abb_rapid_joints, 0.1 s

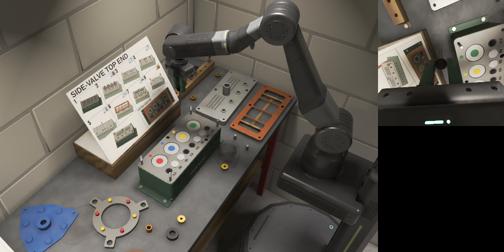R joints -16 41 66 0 73 -62, 632 93 222, 0 0 -100, -98 21 0, 22. Torso joints 463. Base. Camera -27 996 1149, 39 -58 -71, -82 -57 0
MoveAbsJ [-15.7,41.0,66.2,-0.1,72.7,-62.2], vmax, fine, tool0;
g_MoveTo 22.5;
Set_torso [463.3];
Set_base [0.0,0.0,0.0];

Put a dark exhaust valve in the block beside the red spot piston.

MoveAbsJ [-21.1,39.1,69.2,0.0,71.6,-58.1], vmax, fine, tool0;
g_MoveTo 0.0;
